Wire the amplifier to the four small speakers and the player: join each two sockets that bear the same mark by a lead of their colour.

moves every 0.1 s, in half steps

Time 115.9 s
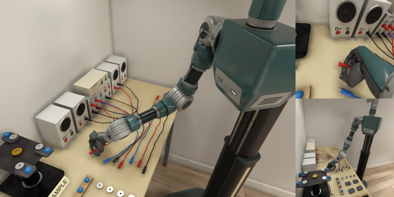C537 R445687395471592472441506581001t518535605i518558608m507544570r491540561l479540555e544637436

R493468501488534492500m500500497r500500497l500501498e471494485
R491472502488534492500e470494484
R488478505488532492500m500500497r500501498l500501498e465492488
R482482507489532494500e461488494
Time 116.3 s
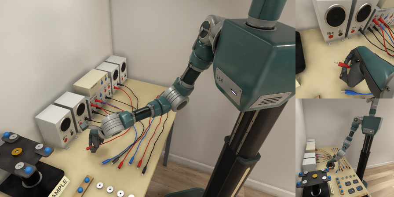C537 R442682396469591471462517591001t518535605i518558608m507544566r491540559l479541553e538636433

R479488510488534495500m500500497r499501498l500501498e461488494
R478492508486534496500e465490488
R478498508486534496500e470490487
R478500506487532498500i501496498m500501499r500502499e465486490
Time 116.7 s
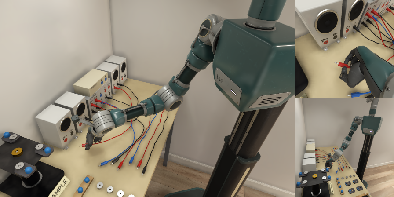C537 R437681398465589470486527595001t518535605i518558608m507544564r490541557l478542552e531633431

R478502508487534498500e465484496
R477504510487534501500e466484498
R477506510486534502500e472488490
R475506508486532502500
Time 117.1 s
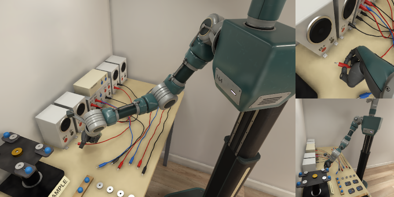C537 R432682400457585471508536593002t518535605i519558608m507545563r490543557l478542552e524631430

R475508508486532502500
R472508508487532503500
R474510509489530502500
R474510509491524502500
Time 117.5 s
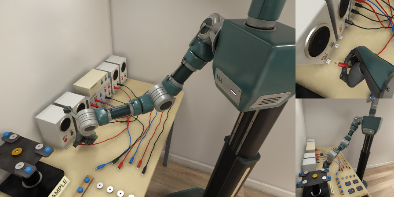C537 R426684403450582473527544585002t517535605i519558608m507545563r490543557l478542552e520629425

R478510508494514502500
R484508506497506503500
R493504504
R498500501
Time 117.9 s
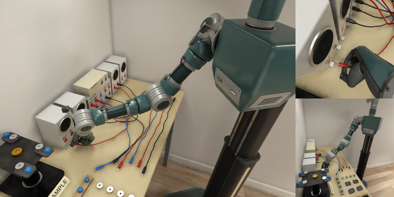C537 R422686404448581474530547583002t517535605i519558608m507545563r490543557l478542552e517627423

hold
hold
R490498504502506499500
R478500508502510499500
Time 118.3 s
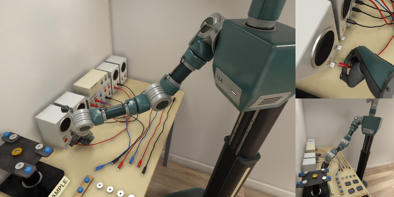C537 R421686405447581475533546583002t517535605i519558608m507545563r490543557l478542552e516626422

R477498507
R487500503
R494498502
R498498501
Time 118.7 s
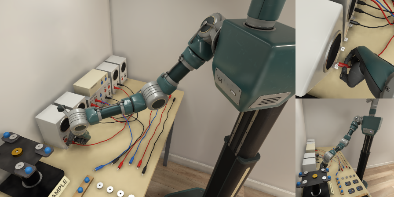C537 R417686406447582476534546582002t517535605i519558608m507545563r490543557l478542552e513624421

Rt501502500
R500498500
hold
hold
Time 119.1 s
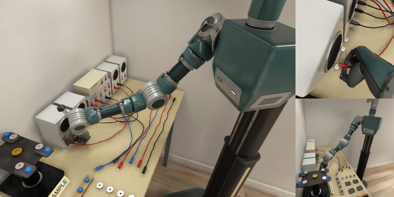C537 R417686406447582476534546582002t517534606i519558608m507545563r490543557l478542552e512623421

R496498501t502504498i501495497m500500501
R490496501t502510495i502490494r500500501l500499501
R487496501t503517491i503484490
R486496502t503522486i504479485
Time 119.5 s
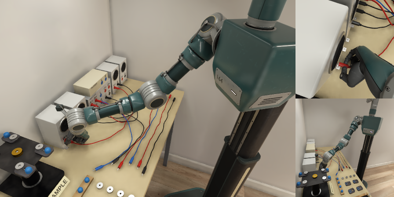C537 R416686406447582476534546582001t518535605i519557607m507545564r490543558l478541552e511622420

R484494503t504524484i505477483m500500499r500500499l500501499
R483494504t505526482i506475480
R481494506
R481494506m500500499r500501499
